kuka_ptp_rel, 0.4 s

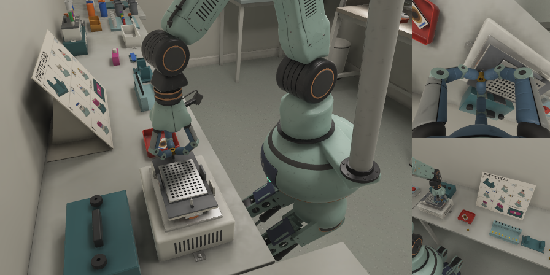R joints -21 4 122 -6 44 -75, 336 130 121, 1 0 -100, -16 99 0, 12, tips 0 -14 132, 12 7 131, -12 7 131. Torso joints 192. Base. Camera 343 715 587, -12 -80 -59, -99 15 0

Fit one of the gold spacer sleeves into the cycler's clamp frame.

PTP_REL {A1 0.11, A2 1.21, A3 0.76, A4 -0.17, A5 -1.96, A6 -0.11}
GRIP(0.0)
